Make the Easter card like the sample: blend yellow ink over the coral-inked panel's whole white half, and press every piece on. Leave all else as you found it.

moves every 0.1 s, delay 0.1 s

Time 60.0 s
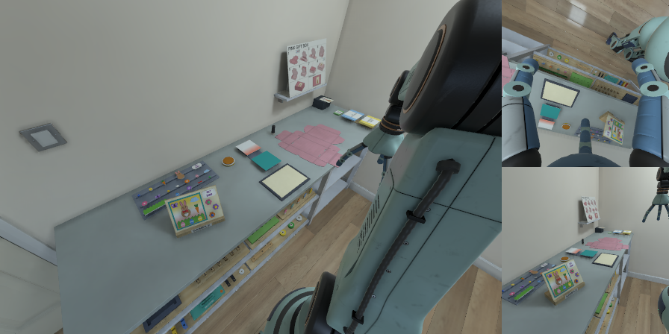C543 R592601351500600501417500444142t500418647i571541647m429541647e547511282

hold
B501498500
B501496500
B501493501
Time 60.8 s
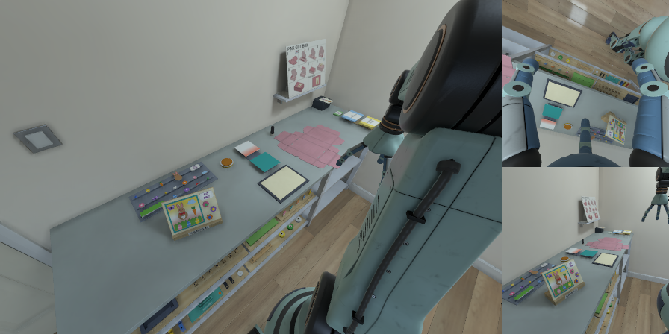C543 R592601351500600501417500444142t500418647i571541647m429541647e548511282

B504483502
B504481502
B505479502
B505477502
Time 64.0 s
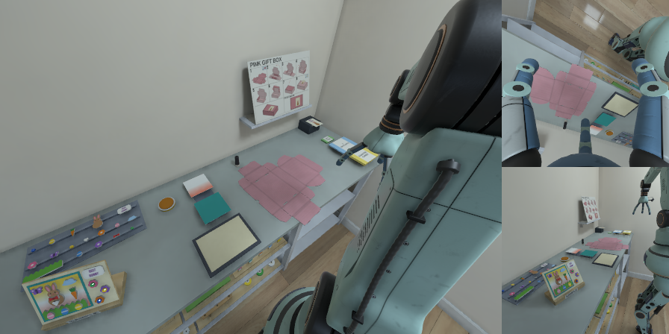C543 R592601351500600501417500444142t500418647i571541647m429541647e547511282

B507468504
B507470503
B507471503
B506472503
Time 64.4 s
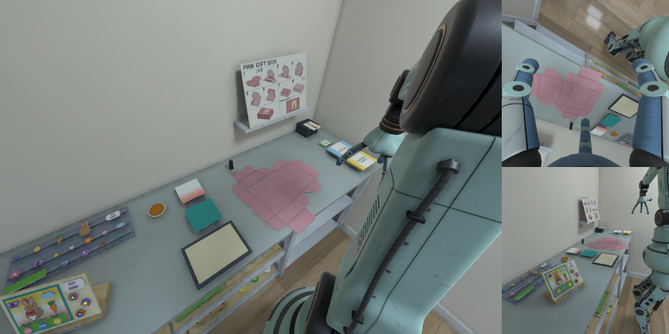C543 R592601351500600501417500444142t500418647i571541647m429541647e548511282

B506474503
B505476503
B505478503
B505480502
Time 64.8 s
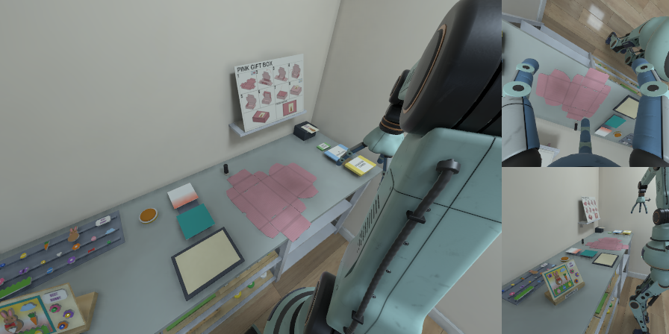C543 R592601351500600501417500444142t500418647i571541647m429541647e547511282

B504482502
B504484502
B503486502
B503487501
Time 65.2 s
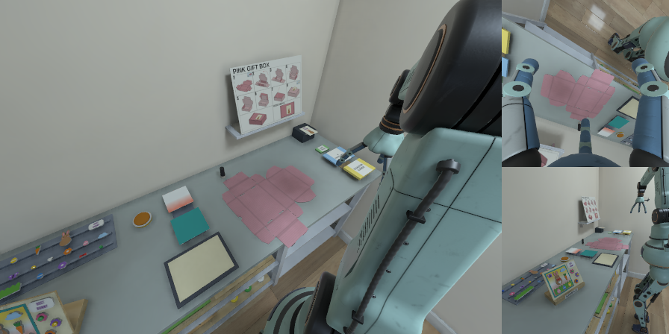C543 R592601351500600500417500444142t500418647i571541647m429541647e547511281

B502489501
B502492501
B501495501
B501497500
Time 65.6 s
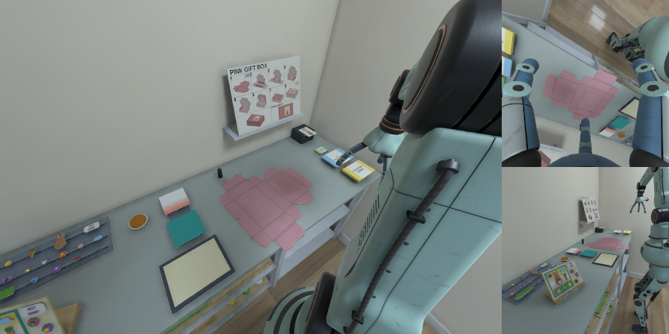C543 R592601351500600500417500444142t500418647i571541647m429541647e547511282

hold
hold
hold
R489505506500502500500t500504500i496498500m504498500
R477512513501503500500t500512500i490494500m510494500
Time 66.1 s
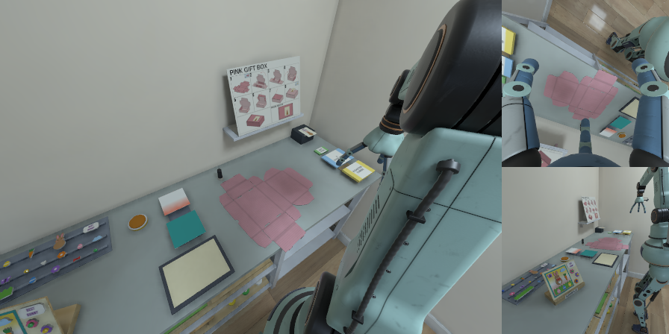C543 R592602352500600501417500445142t500418647i571541647m429541647e547511282

R465518519501505501500i490494500m510494500
R456522524501506501500t500510499i491495499m509495499
R451524527502507501500t500507500i491495500m509495500
R451525527502507501500t500505500i490495500m510495500
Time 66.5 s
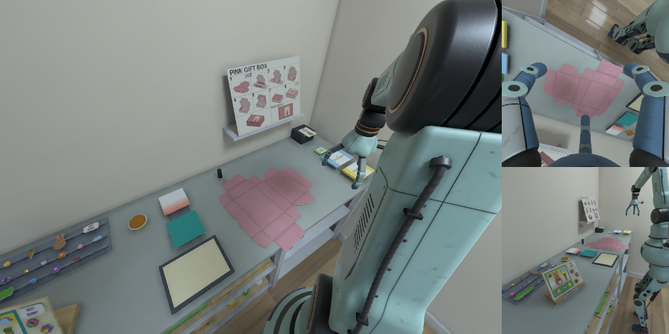C543 R575610361500600502413500451120t500432647i559534647m441534647e545513287

R451525527502507502500t500505500i490494500m510494500
R450525528502508502500t500506500i490494500m510494500
R450525528502508502500t500508500i490494500m510494500
R450525528502507502500t500508500i490494500m510494500
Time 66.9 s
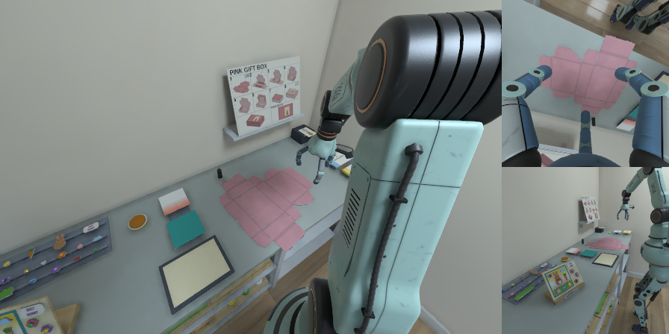C543 R553621373498600504408500462097t500439647i547527647m453527647e541517297

R449525528502507502500t500508500i490494500m510494500
R450525528502507501500t500508500i490494500m510494500
R451525528503507502500t500509500i489494500m511494500
R450525528503507502500t500510500i490494500m510494500
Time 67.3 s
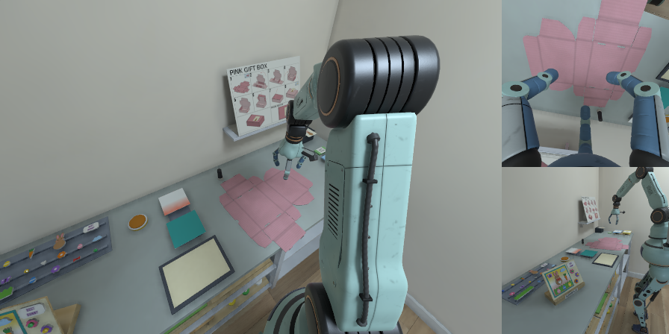C543 R531632385498600506404499472072t500449647i535520647m465520647e534524309

R450525528502508502500t500512500i495497500m505497500
R451525528502508502500t500512500i496498500m504498500
R450526528502507502500t500512500
R450525528502507502500t500504499i492495498m508495498
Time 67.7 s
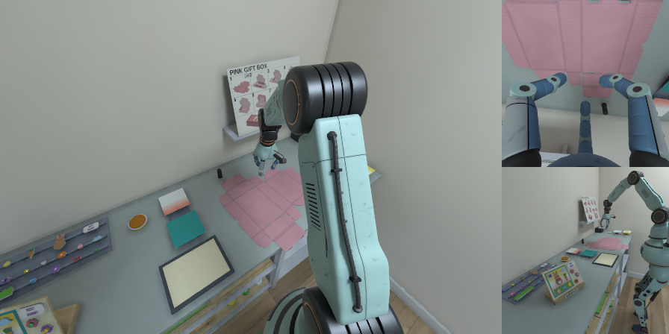C543 R509643397496600509401498483051t500463647i528516647m472516647e524535322

R450525529502507502500t500504500i499500500m501500500
R450526529502507502500
R450526528502507503500
R451525528502507503500i502501500m498501500
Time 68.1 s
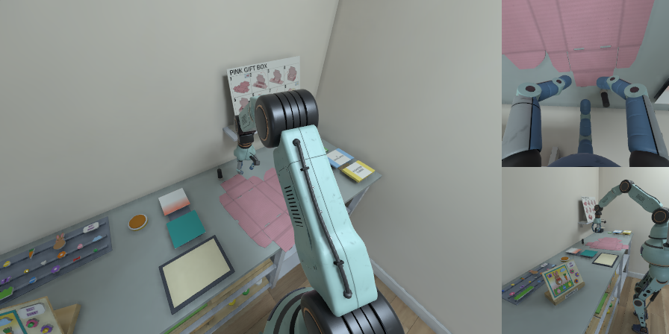C543 R487654410495599511400496494045t500468647i525515647m475515647e513552332

R452525528502507502500
R455523527502507502500
R463519522502506502500
R474514516502504502500
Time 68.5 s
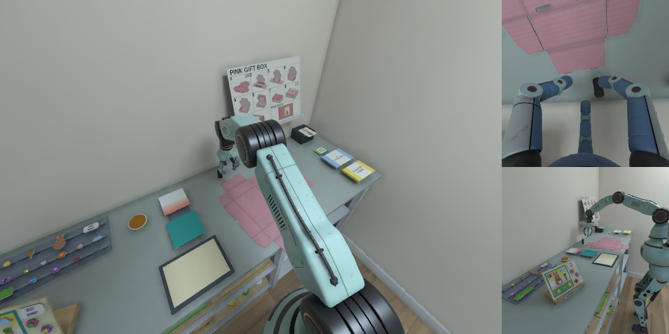C543 R466664421494599513400493504046t500469647i527516647m473516647e503575339

R487507508
hold
hold
R501500501
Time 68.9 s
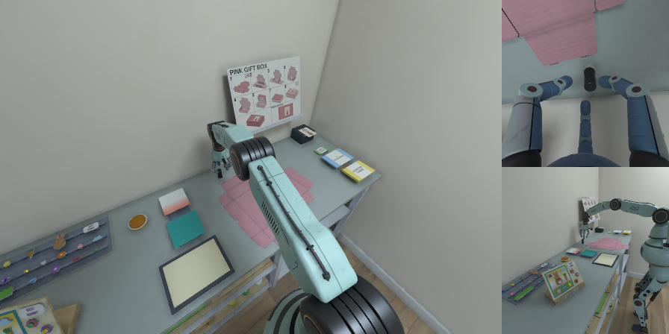C543 R461667424493599515401492507046t500469647i527516647m473516647e502580340

hold
hold
hold
R494510501
R489521502500501499500
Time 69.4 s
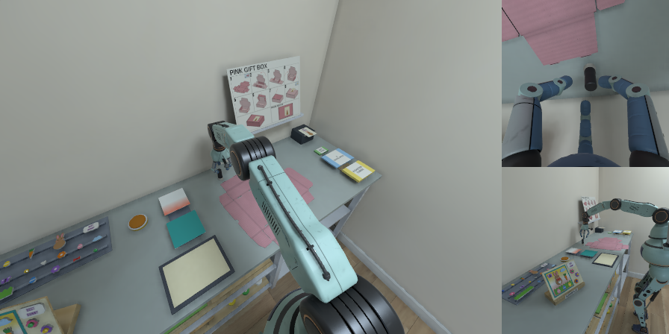C543 R461667424493599515401491507046t500469647i527516647m473516647e501582340

R491527503
R495524503
R498515502
hold
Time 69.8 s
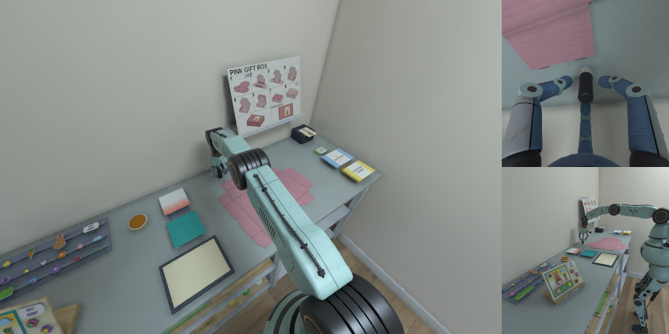C543 R458678425494599515401493507046t500469647i527516647m473516647e499594341

R500500500
hold
hold
Rt500505500i496497500m504497500
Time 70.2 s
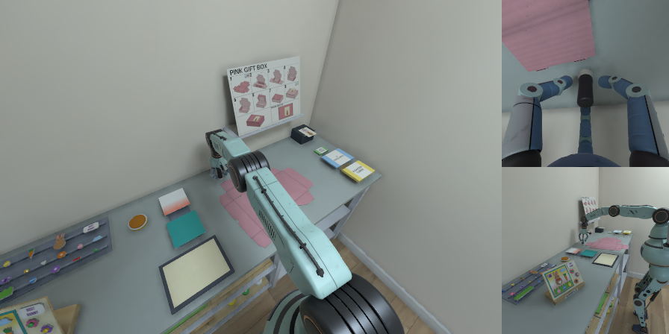C543 R458678426494599515401492507046t500469647i527516646m473516647e499594341

hold
Rt500505500
Rt500505500i496498500m504498500
Rt500505500i496498500m504498500
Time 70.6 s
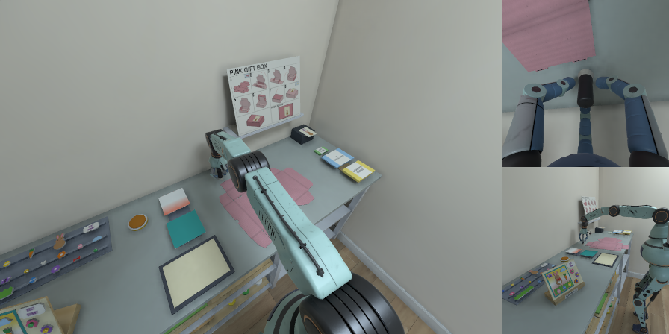C543 R458678426494599515401492507036t500475647i523513647m477513647e499594341

Rt500505500i496498500m504498500
Rt500505500i496498500m504498500
Rt500505500i496498500m504498500
Rt500505500i496498500m504498500
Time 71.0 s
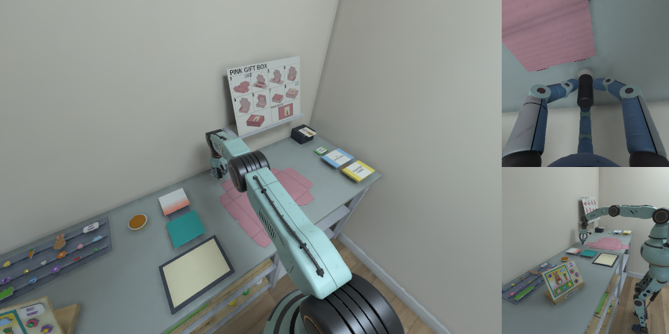C543 R458678426494599515401492507025t500481647i518510647m482511647e499594341

Rt500505500i496497500m504497500
Rt500504498i495497498m505497498
Rt500512493i485491491m515491491
Rt500519489i476486484m524486484
Rt500521488i474485482m526485482
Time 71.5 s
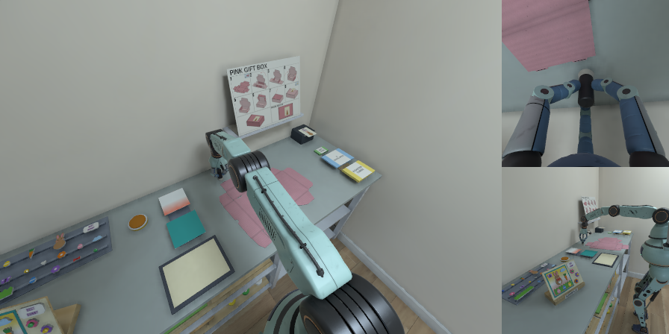C543 R458678425494599515401492507020t500484646i516509646m484509646e499594341

Rm525486484
Rt500520489i475486483m524486484
hold
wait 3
R500497500
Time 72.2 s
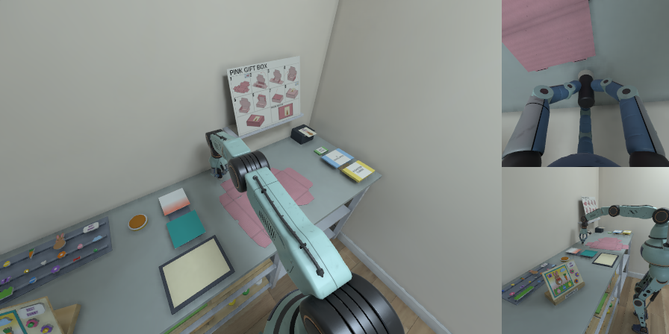C543 R458678426494599515401492507019t500484646i516509646m484509646e499594341

R500492500
R498483495
R493475489500499500500
R478476476500495501500
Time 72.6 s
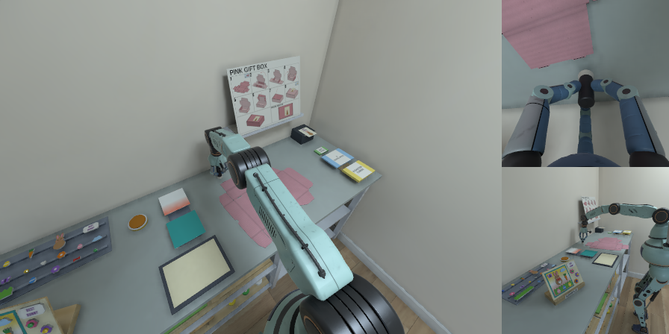C543 R456671423493599515401492507019t500484646i516509646m484509646e499585339

R464483465500492501500
R455491460501491501500
R451497459501490501500
R451500458500490501500
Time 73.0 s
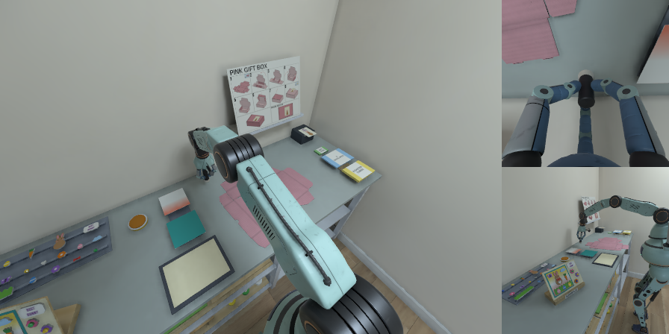C543 R438667407490598515401491493019t500484646i516509646m484509646e490573331

R452500459500490501500
R451500459501490502500
R452501459501490502500
R452500459501490501500
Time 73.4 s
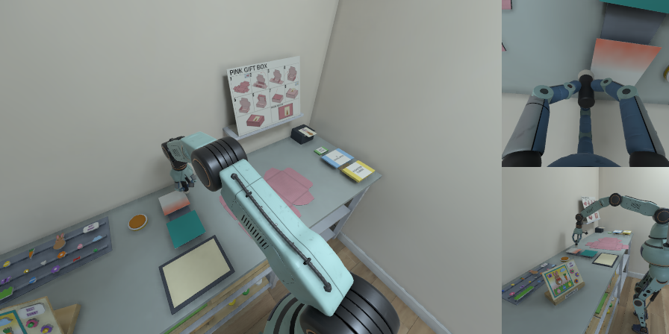C543 R416667388486598515403489478019t500484646i516509646m484509646e480571322

R452500459501490501500
R452500459501490502500
R451501458501490502500
R452500460501490502500
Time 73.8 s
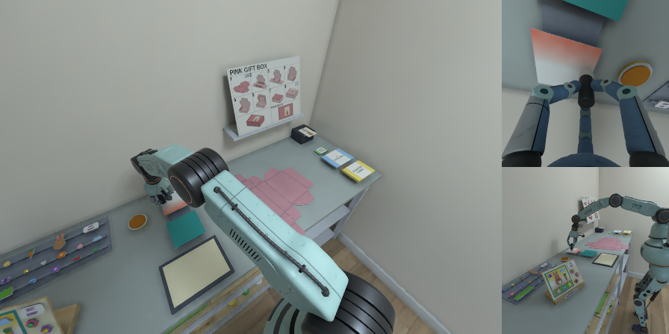C543 R394667370482597514408488463019t500484646i516509646m484509646e470574313

R454501462501491502500
R463500470501493502500
R474500477501495501500
R487500489
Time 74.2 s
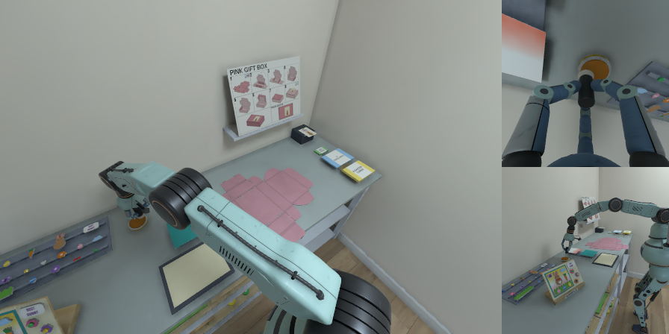C543 R378667356479597514413487453019t500484646i516509646m484509646e463581306

R496500497500499501500
hold
hold
hold
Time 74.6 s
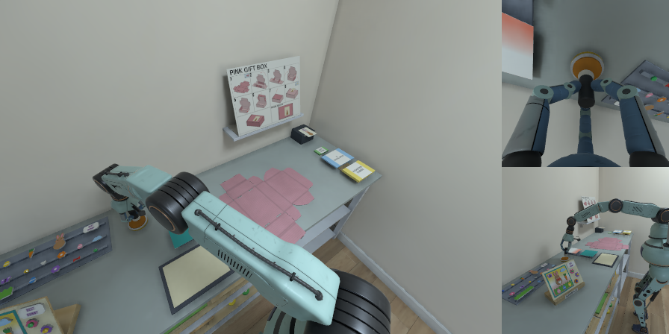C543 R377667355478597513413487452019t500484646i516509646m484509646e463581305

hold
hold
R499504500
R497509500
R496512500500499499500
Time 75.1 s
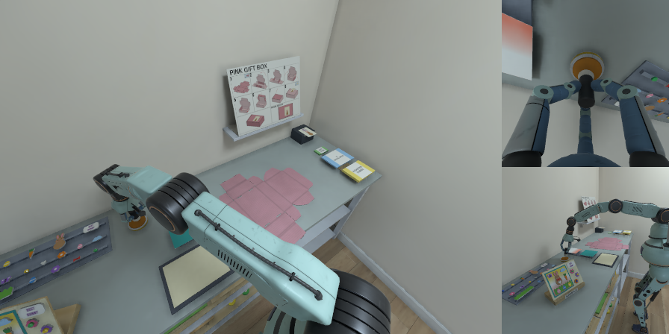C543 R376669355478597513413487452019t500484646i516509646m484509646e462584305

R496511500
R497511500
R497510500
hold
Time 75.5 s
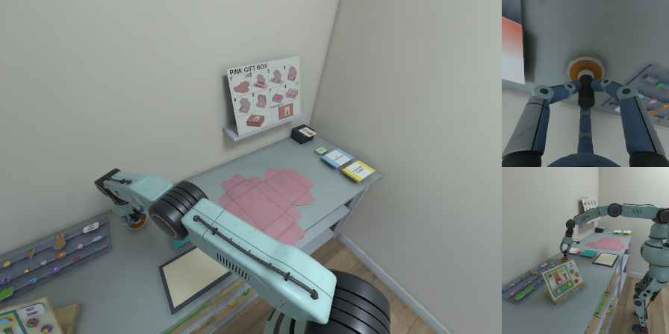C543 R374674355478597513413487452019t500484646i516509646m484509646e461590305

R500502500
hold
hold
R498502499
R498501498i475485482m525487484
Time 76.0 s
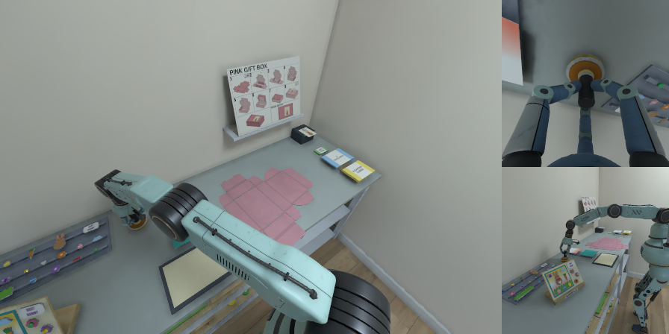C543 R374674355478597513413487452019t500484646i516509646m484509646e461591305

R505501501
R510501503
R503501497
R492501491
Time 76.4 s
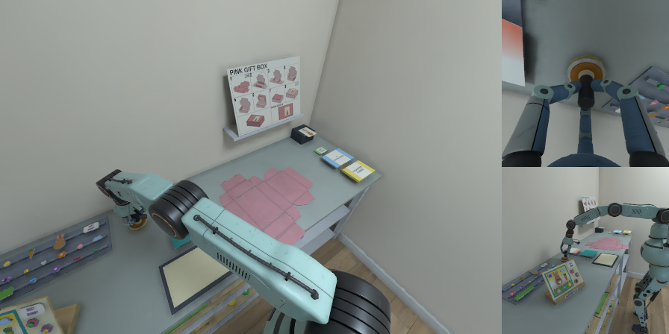C543 R376674355478597513413487452019t500484646i516509646m484509646e461587305

R495501500
R504501512
R505501504
R501501491
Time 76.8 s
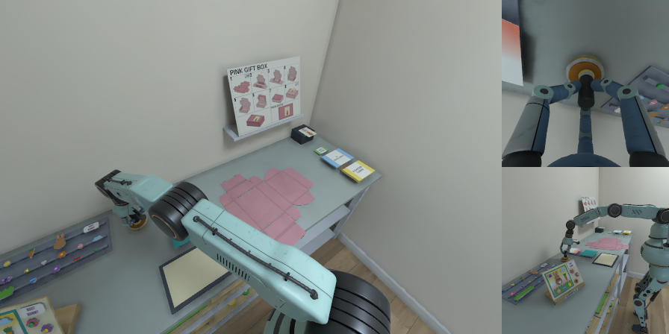C543 R376674356478597513413487452019t500484646i516509646m484509646e461588306

R497501495
R496501505
R502501506
R506501500
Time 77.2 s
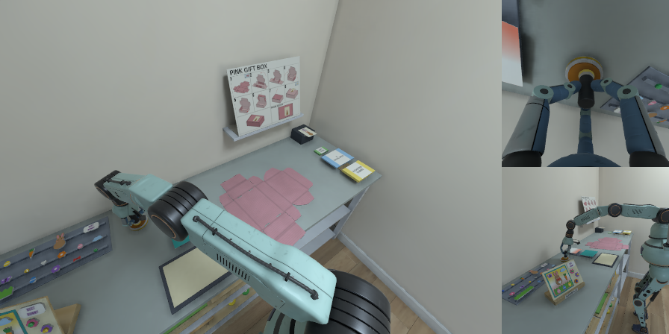C543 R375674355478597513413487452019t500484646i516509645m484509646e461589305

R500501496
R493501497
R499501504
R508501508
